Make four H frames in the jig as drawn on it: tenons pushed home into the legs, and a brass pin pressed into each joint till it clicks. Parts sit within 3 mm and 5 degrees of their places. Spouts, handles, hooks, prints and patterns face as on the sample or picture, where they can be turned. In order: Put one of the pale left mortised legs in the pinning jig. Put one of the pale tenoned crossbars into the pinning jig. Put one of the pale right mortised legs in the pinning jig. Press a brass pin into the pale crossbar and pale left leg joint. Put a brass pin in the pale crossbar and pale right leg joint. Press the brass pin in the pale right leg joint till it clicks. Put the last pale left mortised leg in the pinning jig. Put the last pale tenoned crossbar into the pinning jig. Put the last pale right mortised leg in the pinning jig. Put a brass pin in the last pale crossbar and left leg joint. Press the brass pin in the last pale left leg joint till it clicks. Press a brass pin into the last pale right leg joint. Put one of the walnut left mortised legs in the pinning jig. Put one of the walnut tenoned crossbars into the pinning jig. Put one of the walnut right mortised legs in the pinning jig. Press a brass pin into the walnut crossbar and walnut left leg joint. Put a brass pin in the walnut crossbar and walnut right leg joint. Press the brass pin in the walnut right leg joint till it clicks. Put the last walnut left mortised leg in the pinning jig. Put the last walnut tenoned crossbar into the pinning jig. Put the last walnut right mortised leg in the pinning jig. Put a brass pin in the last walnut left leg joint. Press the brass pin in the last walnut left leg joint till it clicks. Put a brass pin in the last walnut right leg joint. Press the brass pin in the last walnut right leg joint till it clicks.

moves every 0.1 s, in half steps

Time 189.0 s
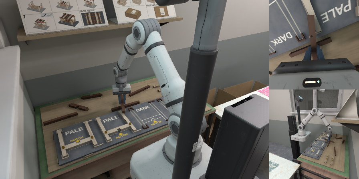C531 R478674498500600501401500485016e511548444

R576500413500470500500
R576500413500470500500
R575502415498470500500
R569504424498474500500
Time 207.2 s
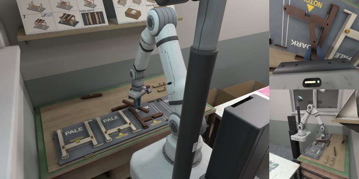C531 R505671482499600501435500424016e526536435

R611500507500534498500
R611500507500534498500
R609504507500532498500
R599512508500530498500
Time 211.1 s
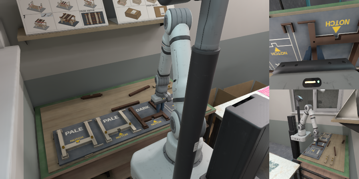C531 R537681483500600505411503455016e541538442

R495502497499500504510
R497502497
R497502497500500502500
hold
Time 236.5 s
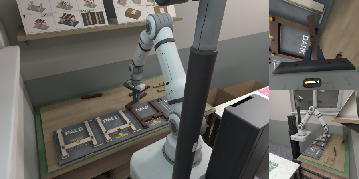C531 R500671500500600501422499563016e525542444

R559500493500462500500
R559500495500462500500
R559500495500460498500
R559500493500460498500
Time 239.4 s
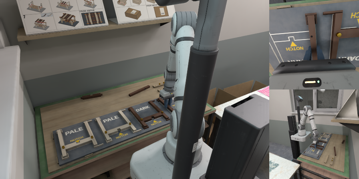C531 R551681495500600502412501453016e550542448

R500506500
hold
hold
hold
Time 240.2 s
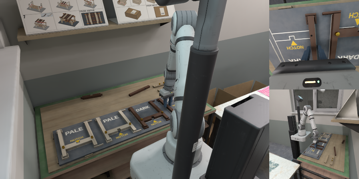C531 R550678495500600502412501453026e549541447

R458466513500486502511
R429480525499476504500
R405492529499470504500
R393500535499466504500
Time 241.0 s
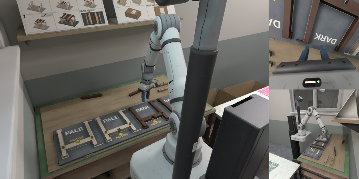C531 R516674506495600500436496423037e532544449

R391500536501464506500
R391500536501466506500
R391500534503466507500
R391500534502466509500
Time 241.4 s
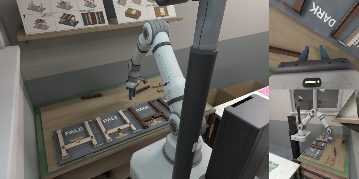C531 R490674514491600498460495408037e522551453

R391500534503466507500
R391500534503466507500
R389498534503466507500
R391498534503466507500
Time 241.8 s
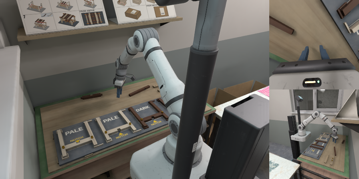C531 R468674522487599497483495402037e512560457

R391500534504466507500
R391500534504466509500
R391500536504466509500
R391500536504466507500
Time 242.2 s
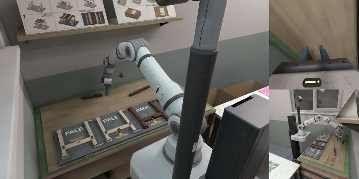C531 R446674529483599495508497400037e501573461

R394504533504466507500
R403506529504470507500
R420510527504474507500
R444510520503484505500
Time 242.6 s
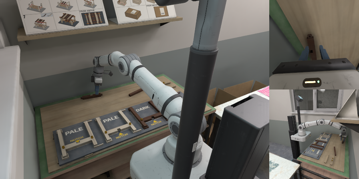C531 R428675535481598494528500404037e492593465

R469510511503490503500
R487506505
hold
hold
R500500500
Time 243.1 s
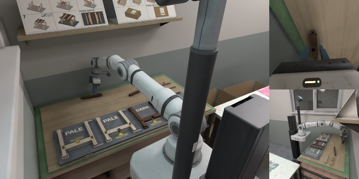C531 R425676536480598495531501405037e490600465

hold
hold
R500512500
R502524500
R502532499
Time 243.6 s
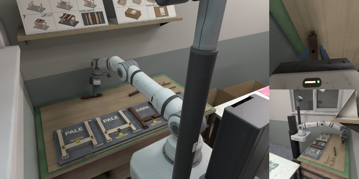C531 R425680536480598495531501405037e490601465

R500528500500500502462
R500518500
R500510500
hold
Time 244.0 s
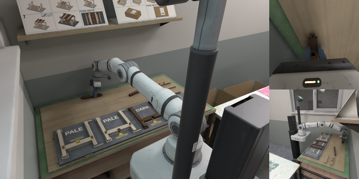C531 R425683536479598495531501405025e490603466

hold
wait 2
R500482498
R504460499
R522438495
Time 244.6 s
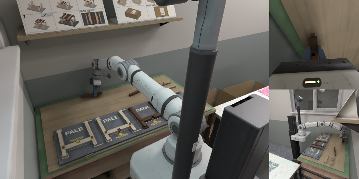C531 R425678536479598495531501405024e490601466

R546434488
R576450481500498500500
R600474476499496498500
R615494473499496498500
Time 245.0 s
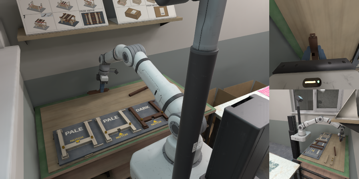C531 R442670531480598494532501405024e498580463

R615498473500496500500
R615498471500496500500
R615498471
R617500472499496498500
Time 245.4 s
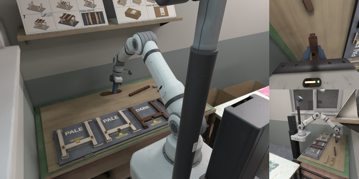C531 R465670526480598494534501406024e510564460

R615500471
R615500471500496500500
R615500471500496500500
R615500473
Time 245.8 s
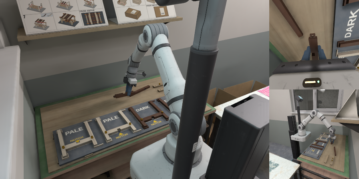C531 R489671520480598493537501407024e522555457

R615498473499496498500
R615498471
R615498471500496500500
R615500473500496500500
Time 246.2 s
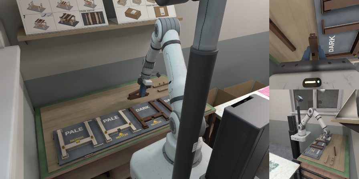C531 R512670514480598493539501408024e534549454

R615500473
R615500473500496498500
R615500471500496498500
R615500471500496500500
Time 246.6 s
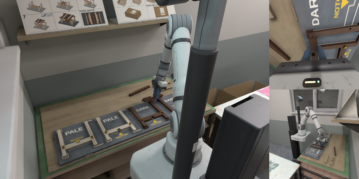C531 R536671509481598493542501409024e546545452

R615500471498496500500
R615500473
R615500473500496498500
R615500473500496498500
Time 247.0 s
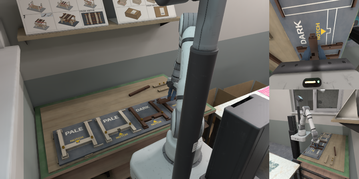C531 R559671503481598492544501410024e558543449

R613504473
R600512476498496500500
R585520479
R558524487
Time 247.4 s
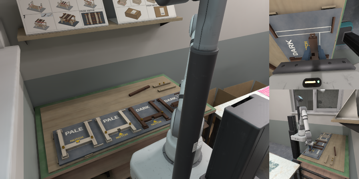C531 R579674498481598491546500411024e569545448

R532524493
R513516497
R504508499
hold
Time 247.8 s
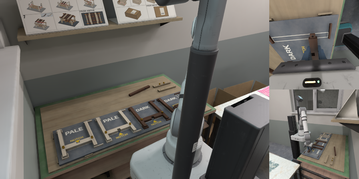C531 R581677497482598491546500411024e572547450

hold
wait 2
R498512500
R498522500
R496522499501500502500
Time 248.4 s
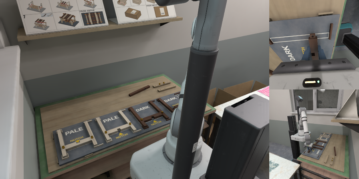C531 R581679497482598491546500411024e572548451

R496512499
R493506496
R487502493
R482502490
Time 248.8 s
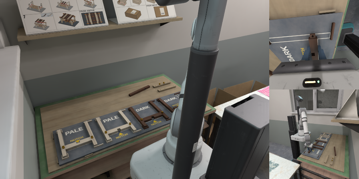C531 R580680497481598492546501411024e572548451

R476502486
R471502483498500501500
R471502485
R476502486
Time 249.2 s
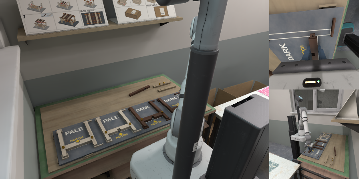C531 R578680496482598492546501411024e570547451

hold
R489504493
R497504497497500503510
R497504497497500503500
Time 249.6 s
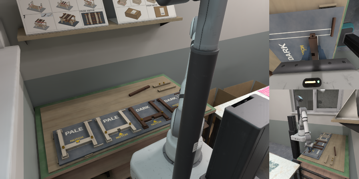C531 R578680496482598492546501411024e570547451

hold
hold
hold
R502498500
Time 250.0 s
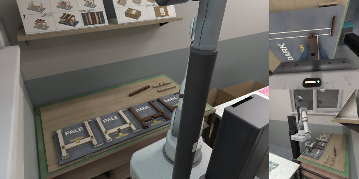C531 R577681496481598491546501411034e571548451

hold
hold
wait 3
R500482500
R496466501
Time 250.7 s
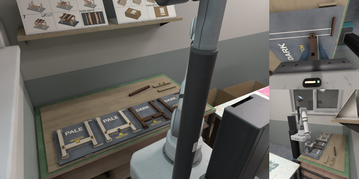C531 R577680496481598491546501411034e570547451

R483454512500498498500
R465458529503496497495
R443472552503494497500
R423488568503492495500
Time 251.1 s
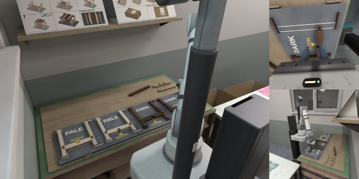C531 R571672501483598492548501412032e565544448

R412498578503492495500
R410500578506492493500
R412500578506492493500
R412500578506492493500
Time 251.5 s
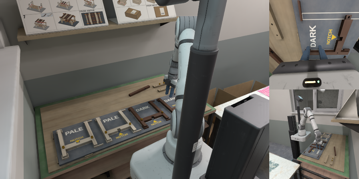C531 R553671517489599494553501415029e554548455

R410500580505492495500
R410500578505490495500
R410500578506490493500
R412500578506492493500
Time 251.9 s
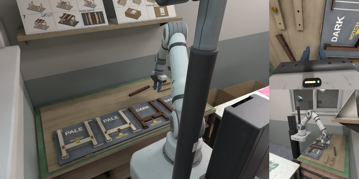C531 R537671531493600496558501419029e543556463

R412502578506492493500
R414504577505492495500
R420512570505492495500
R433520558503494495500
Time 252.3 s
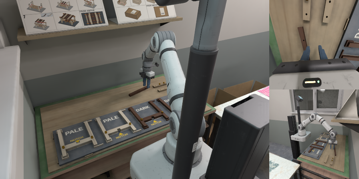C531 R517672549498600500563501423029e533568470

R456524539503496497500
R474524523
R489516510502498500500
hold
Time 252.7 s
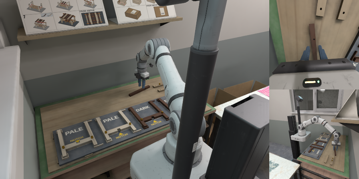C531 R511677555500600500565500424029e528576474

hold
R502500499
hold
hold
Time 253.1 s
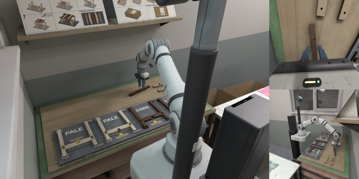C531 R511677555500600501565501424029e528576474

hold
R500512500
R500526498
R500532498
R500528498500500500470
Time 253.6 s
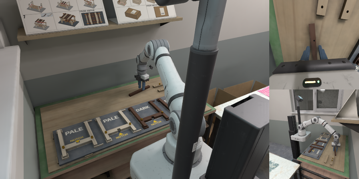C531 R511681554500600501565501424029e528578475

R500518500
R500510500
R500504500
hold
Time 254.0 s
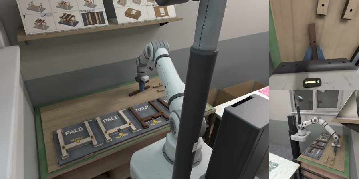C531 R511683554500600501565501424016e528579475

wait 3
R502486500
R502466499500502500500
R512448493500508500500
R524448485500516500500
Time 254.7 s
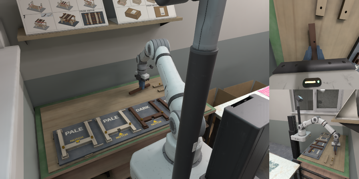C531 R511679554500600501565501424016e529576474

R542466477500528500500
R554486469500536500500
R561498465498540500500
R561498465498540500500
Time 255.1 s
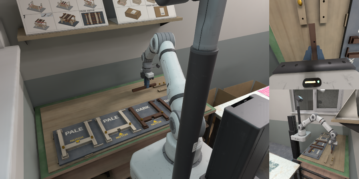C531 R520674549500600501548501412016e534567470

R563498465500540500500
R564500463500542500500
R564500463500542500500
R561500465498540500500
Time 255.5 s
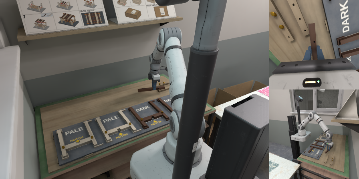C531 R533674542500600501520501402016e541561466

R561498465498540500500
R564498463500542500500
R563498465500542500500
R561500465500540500500
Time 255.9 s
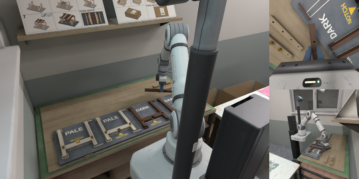C531 R546674535500600501491501400016e548556463

R561500465498540500500
R562500463499540498500
R564498463500542498500
R564500463500542500500
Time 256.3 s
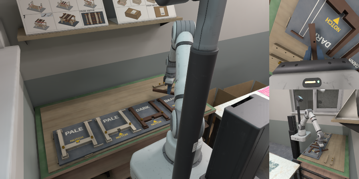C531 R560674526500600501460501408016e554552459

R563498465500540500500
R561500465500540500500
R561500465500540500500
R562500463500542500500
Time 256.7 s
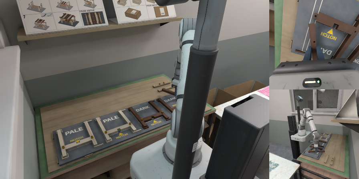C531 R573674519500600501435501424016e561549455

R564500463500542500500
R561502465498540500500
R554506469498536500500
R545508475500530500500
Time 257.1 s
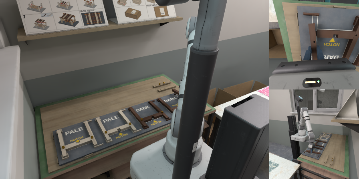C531 R585675512500600500417500445016e567548452

R531510482500520500500
R519510488500512500500
R507508496
R502504499
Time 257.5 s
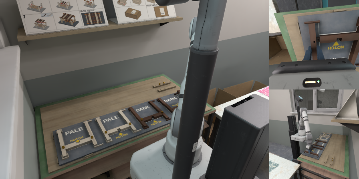C531 R589677510500600501411500454016e570548452

R500502500
hold
hold
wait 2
R500504502
